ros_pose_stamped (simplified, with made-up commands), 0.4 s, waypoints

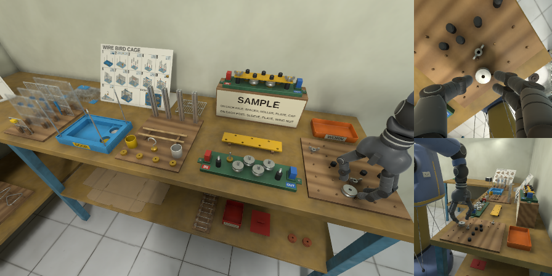R 611 -283 51, 0 1 -100, -64 -77 0, 43, tips 0 -33 176, 15 32 178, -15 32 178. Camera 134 24 545, 70 27 -67, 36 -93 -1
pose: {position: {x: 0.6112, y: -0.2831, z: 0.0506}, orientation: {x: -0.940, y: 0.340, z: 0.001, w: 0.003}}
gripper: {position: 0.0426}
thumb: {thumb_x: 0.0000, thumb_y: -0.0331, thumb_z: 0.1765}
index: {index_x: 0.0152, index_y: 0.0318, index_z: 0.1778}
middle: {middle_x: -0.0152, middle_y: 0.0322, middle_z: 0.1783}

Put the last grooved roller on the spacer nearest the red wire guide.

pose: {position: {x: 0.6114, y: -0.2818, z: 0.0232}, orientation: {x: -0.940, y: 0.341, z: 0.001, w: 0.003}}
gripper: {position: 0.0424}
thumb: {thumb_x: 0.0000, thumb_y: -0.0332, thumb_z: 0.1765}
index: {index_x: 0.0152, index_y: 0.0319, index_z: 0.1778}
middle: {middle_x: -0.0152, middle_y: 0.0314, middle_z: 0.1782}
